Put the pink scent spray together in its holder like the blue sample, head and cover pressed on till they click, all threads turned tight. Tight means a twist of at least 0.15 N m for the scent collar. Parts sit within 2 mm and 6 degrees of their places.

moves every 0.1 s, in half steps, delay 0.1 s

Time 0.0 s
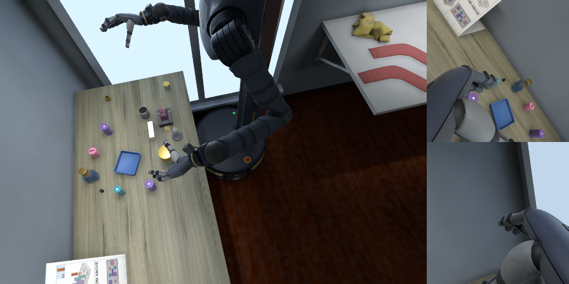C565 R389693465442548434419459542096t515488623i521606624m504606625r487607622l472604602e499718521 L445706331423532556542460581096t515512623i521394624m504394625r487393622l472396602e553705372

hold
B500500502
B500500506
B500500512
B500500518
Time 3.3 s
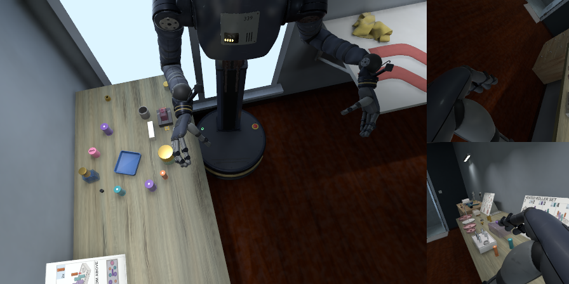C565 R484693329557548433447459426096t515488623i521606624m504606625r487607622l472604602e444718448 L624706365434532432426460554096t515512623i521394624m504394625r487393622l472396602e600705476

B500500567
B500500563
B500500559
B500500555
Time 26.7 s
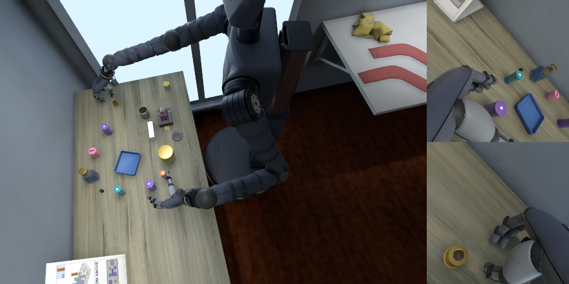C565 R349773445500600500409500459028t515525624i523568625m506569625r490540566l478539560e446711477 L438741314439532572561460569096t515512623i521394624m504394625r487393622l472396602e554740328

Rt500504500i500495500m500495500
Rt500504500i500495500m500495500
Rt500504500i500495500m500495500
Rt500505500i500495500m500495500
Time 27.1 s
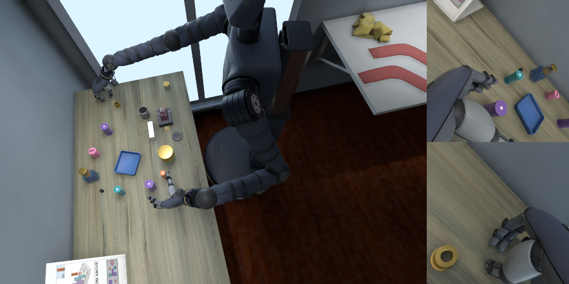C565 R349773445500600500409500459017t515530624i523562625m506562625r490540566l478539560e446711477 L438741314439532572561460569096t515512623i521394624m504394625r487393622l472396602e554740328

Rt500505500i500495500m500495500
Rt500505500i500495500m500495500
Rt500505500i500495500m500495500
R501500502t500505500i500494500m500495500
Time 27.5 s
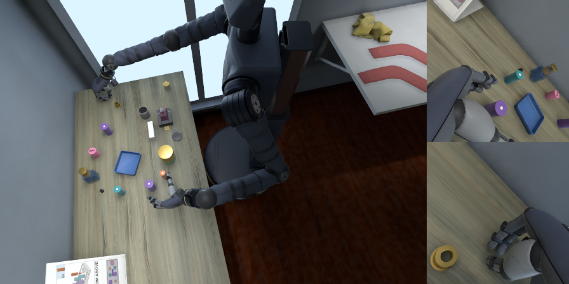C565 R349773445500600500409500459005t515536625i524556626m506556625r490540566l478539560e446711477 L438741314439532572561460569096t515512623i521394624m504394625r487393622l472396602e554740328

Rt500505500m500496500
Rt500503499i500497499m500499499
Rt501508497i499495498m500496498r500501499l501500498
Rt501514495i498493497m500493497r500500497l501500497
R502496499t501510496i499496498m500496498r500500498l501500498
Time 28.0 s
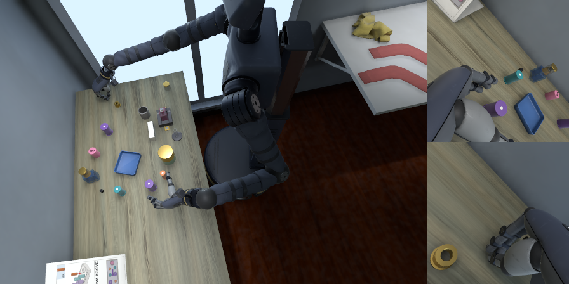C565 R349773445500600500409500459000t515542624i524550625m506551625r490540566l479539560e446711477 L438741314439532572561460569096t515512623i521394624m504394625r487393622l472396602e554740328

R503492498t500497499i500507500m500507500l500501500
R509482495t500483501i501518501m501517501r500500502l500500502
R512470493t500478501i501519500m500518500
R518466488i500516500m500516501
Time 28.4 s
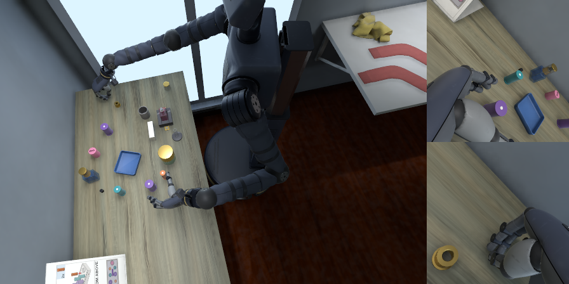C565 R350771445500600500409500459004t515538623i524557625m507557625r490540564l479540558e447712479 L438741314439532572561460569096t515512623i521394624m504394625r487393622l472396602e554740328

R524470485
R528476480m500504500e510510526
R533486477
R536492473
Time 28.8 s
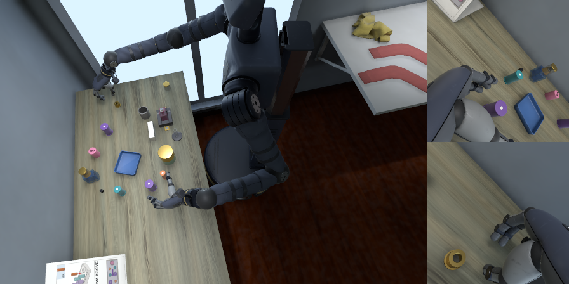C565 R355764441499600500409500459037t515521624i524573625m507573625r490540566l479539559e449715485 L438741314439532572561460569096t515512623i521394624m504394625r487393622l472396602e554740328

R536496473
R530496479
R520498487
R511500491
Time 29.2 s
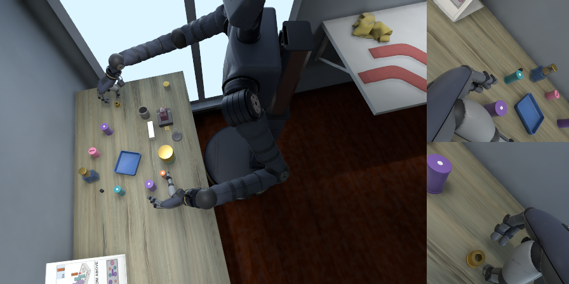C565 R362763436499600500409499459037t515521624i524573625m507573625r490540566l479539559e453719488 L438741314439532572561460569096t515512623i521394624m504394625r487393622l472396602e554740328

hold
hold
hold
R500504500
R500514500
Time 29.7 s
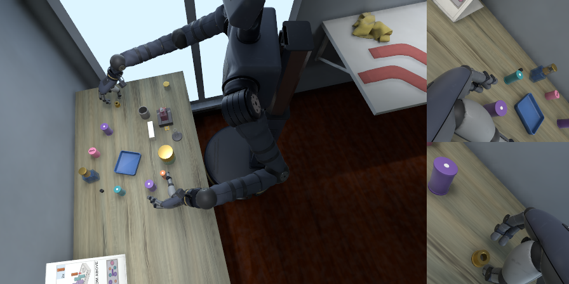C565 R364763435500600500409500459037t515521624i524573625m507573625r490540566l479539559e453719489 L438741314439532572561460569096t515512623i521394624m504394625r487393622l472396602e554740328

R500526500
R500534500
R500534500
R501530502t500505500i500495500m500496500
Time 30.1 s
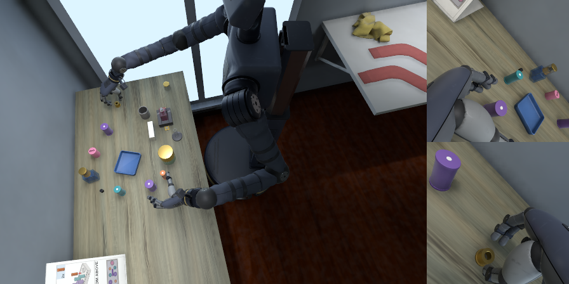C565 R364768435500600500409500459037t515521624i524573625m507573625r490540566l479539559e454721487 L438741314439532572561460569096t515512623i521394624m504394625r487393622l472396602e554740328

R501520502
R500510500t500505500i500494500m500495500
R500504500t500504500i500494500m500495500
Rt500504500i500494500m500495500
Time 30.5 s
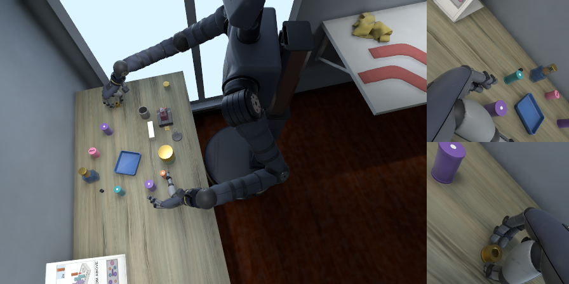C565 R364773435500600500409500459028t515525624i524568626m507569625r490540566l479539559e454722486 L438741315439532572561460569096t515512623i521394624m504394625r487393622l472396602e554740328

Ri500494500m500495500
Rt500504500i500494500m500495500
Rt500499500i499499500m500495500
Rt500503499i499497499m500499499
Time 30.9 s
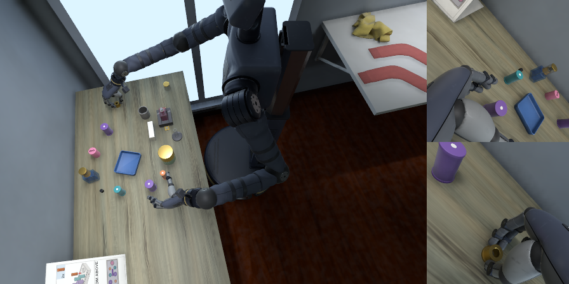C565 R364773435500600500409500459020t515528625i525562626m507563625r490540566l479539559e454722486 L438741314439532572561460569096t515512623i521394624m504394625r487393622l472396602e554740328

Rt501511497i499495498m500497498r500501498l500500499
R502494499t501515496i499493498r500500497l500500497
R503486498499496498500m499496499r500500497l501500497
R511468496500484500500m499495498r500500497
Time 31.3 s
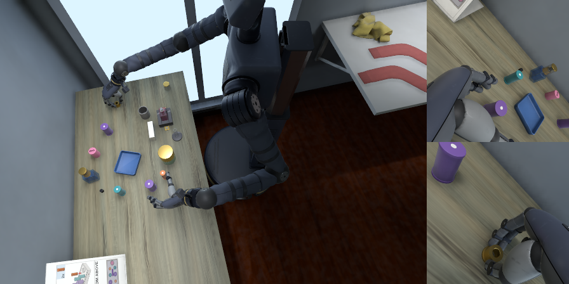C565 R364772435500600500409500459018t515529624i524561626m507562625r490540564l479539558e455722487 L438741314439532572561460569096t515512623i521394624m504394625r487393622l472396602e554740328

R526450493500472500500t501511497r500500497l501501498
R542436486500458500500r500500497l500500498
R557428480500446500500t502513497i498492498m500494498r500500497l500500498
R573432475499440498500t502515496i498491497m500493497r500501497l500500498
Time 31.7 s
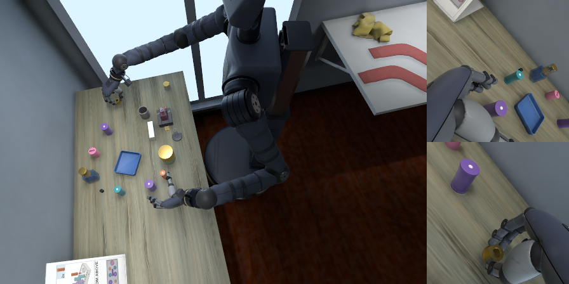C565 R370762433500600500419500441018t515529624i524561626m506562625r490540560l479540555e455720492 L438741314439532572561460569096t515512623i521394624m504394625r487393622l472396602e554740328

R585440471499436498500t502517495i498490496m500492497l500501498
R592450467499436498500r499501498l500501498e502488529
R598460466501436497500i499491497
R600470465501434497500m500493497r500501499l500501499
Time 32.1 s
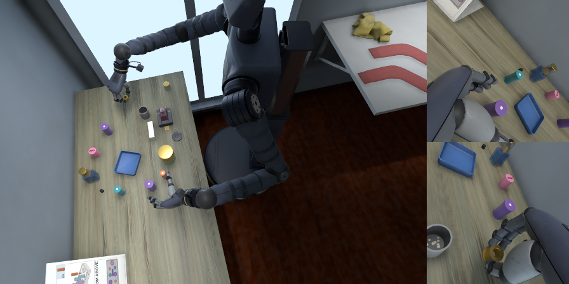C565 R387749427500600500454500411017t515529624i524561625m506562625r490541557l479540552e455718499 L438741314439532572561460569096t515512623i521394624m504394625r487393622l472396602e554740328

R601476464499436498500
R603484463499436498500
R604492465499436498500r499501499l500501499
R593500467499442498500
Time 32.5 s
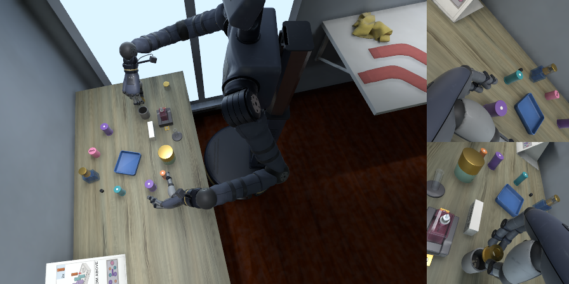C565 R409744419499600500501500400017t515529624i524561625m506562625r490542557l478541552e456718500 L438741314439532572561460569096t515512623i521394624m504394625r487393622l472396602e554740328

R580504472501452497500
R557504480501466497500
R534502488499478498500
R515504494500490500500
